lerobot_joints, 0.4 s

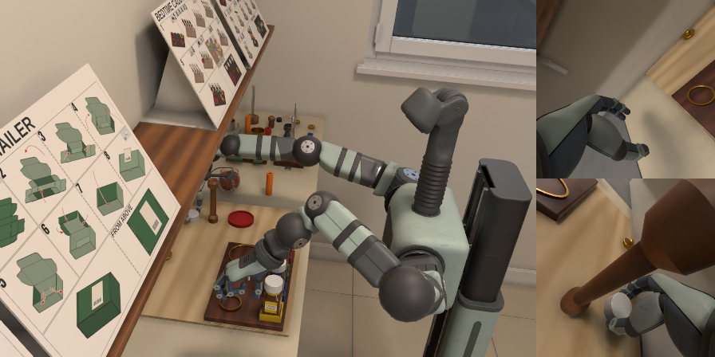R joints 105 15 42 32 22 -60 -89, 683 -185 26, -1 0 -100, 49 87 -1, 36, tips 13 15 104, 20 63 105, 5 64 105, -8 34 54. L joints 161 54 52 117 79 -10 -26, 452 300 181, 0 1 -100, -99 -16 0, 54, tips 13 -6 104, 20 -73 105, 5 -72 106, -8 -34 55. Torso joints 533. Base. Camera 321 1165 977, 9 -86 -51, -99 -14 6
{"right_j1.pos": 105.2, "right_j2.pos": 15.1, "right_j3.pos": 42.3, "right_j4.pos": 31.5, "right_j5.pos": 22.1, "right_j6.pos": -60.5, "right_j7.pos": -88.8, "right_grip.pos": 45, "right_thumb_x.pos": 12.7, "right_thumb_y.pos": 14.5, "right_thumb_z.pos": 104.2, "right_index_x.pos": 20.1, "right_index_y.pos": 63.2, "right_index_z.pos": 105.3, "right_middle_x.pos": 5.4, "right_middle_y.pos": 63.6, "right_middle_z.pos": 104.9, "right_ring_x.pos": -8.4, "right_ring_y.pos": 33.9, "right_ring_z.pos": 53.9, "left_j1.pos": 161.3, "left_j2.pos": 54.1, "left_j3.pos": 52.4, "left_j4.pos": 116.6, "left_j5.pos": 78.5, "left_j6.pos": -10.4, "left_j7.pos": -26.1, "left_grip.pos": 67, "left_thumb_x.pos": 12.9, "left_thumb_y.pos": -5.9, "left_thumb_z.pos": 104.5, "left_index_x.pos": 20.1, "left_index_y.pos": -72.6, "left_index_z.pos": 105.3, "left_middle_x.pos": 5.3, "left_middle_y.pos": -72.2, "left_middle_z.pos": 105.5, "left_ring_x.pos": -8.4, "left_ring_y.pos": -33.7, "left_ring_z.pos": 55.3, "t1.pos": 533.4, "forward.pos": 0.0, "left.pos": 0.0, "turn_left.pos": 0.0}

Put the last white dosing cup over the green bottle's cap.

{"right_j1.pos": 105.3, "right_j2.pos": 14.1, "right_j3.pos": 41.8, "right_j4.pos": 29.9, "right_j5.pos": 21.8, "right_j6.pos": -61.7, "right_j7.pos": -88.0, "right_grip.pos": 25, "right_thumb_x.pos": 13.7, "right_thumb_y.pos": 31.5, "right_thumb_z.pos": 101.2, "right_index_x.pos": 19.1, "right_index_y.pos": 53.2, "right_index_z.pos": 103.3, "right_middle_x.pos": 5.4, "right_middle_y.pos": 54.6, "right_middle_z.pos": 102.9, "right_ring_x.pos": -8.3, "right_ring_y.pos": 33.9, "right_ring_z.pos": 50.4, "left_j1.pos": 161.3, "left_j2.pos": 54.1, "left_j3.pos": 52.4, "left_j4.pos": 116.6, "left_j5.pos": 78.6, "left_j6.pos": -10.4, "left_j7.pos": -26.2, "left_grip.pos": 67, "left_thumb_x.pos": 13.0, "left_thumb_y.pos": -6.0, "left_thumb_z.pos": 104.5, "left_index_x.pos": 20.1, "left_index_y.pos": -72.8, "left_index_z.pos": 105.3, "left_middle_x.pos": 5.2, "left_middle_y.pos": -71.6, "left_middle_z.pos": 105.5, "left_ring_x.pos": -8.4, "left_ring_y.pos": -33.9, "left_ring_z.pos": 54.8, "t1.pos": 533.4, "forward.pos": 0.1, "left.pos": -0.1, "turn_left.pos": 0.0}
